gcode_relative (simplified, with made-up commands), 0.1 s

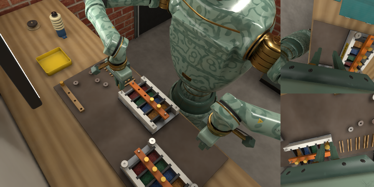R 473 -108 937, 1 0 -100, -1 -100 0, 17. L 405 282 956, 0 0 -100, 100 0 0, 36. Base. Camera 737 325 1597, -37 -43 -82, -76 65 1

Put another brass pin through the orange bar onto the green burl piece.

T1 G91 G1 X-15.0 Y16.9 Z2.6 A0.0 B0.0 C0.0 S12.0
